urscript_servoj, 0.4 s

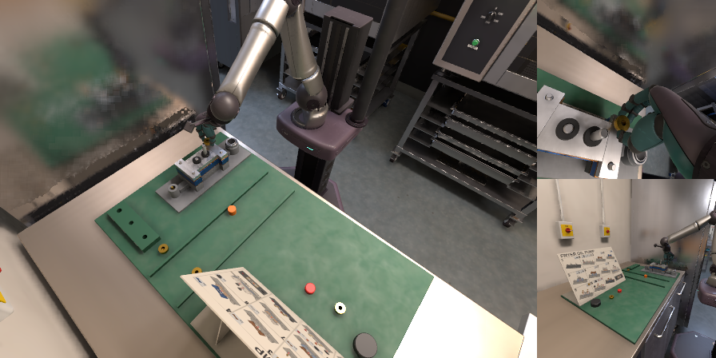R joints 49 21 52 107 -54 79 123, 440 -152 112, 0 0 -100, -17 -98 0, 18, tips 13 28 124, 24 62 126, 6 60 124, -10 43 56, -22 42 51. Torso joints 597. Base. Camera 849 449 817, -47 -38 -79, -65 76 2
servoj([0.8473, 0.3732, 0.9067, 1.8634, -0.9454, 1.3750, 2.1547])
rq_move(208)
set_thumb([0.013, 0.028, 0.124])
set_index([0.024, 0.062, 0.126])
set_middle([0.006, 0.060, 0.124])
set_ring([-0.010, 0.043, 0.056])
set_little([-0.022, 0.042, 0.051])
set_torso([0.597])
set_base([0.000, 0.000, 0.0000])

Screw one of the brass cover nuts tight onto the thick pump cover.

servoj([0.7786, 0.4337, 0.8544, 1.7814, -0.9010, 1.4971, 2.2893])
rq_move(255)
set_thumb([0.029, 0.066, 0.106])
set_index([0.020, 0.039, 0.115])
set_middle([0.006, 0.048, 0.119])
set_ring([-0.011, 0.042, 0.056])
set_little([-0.021, 0.041, 0.051])
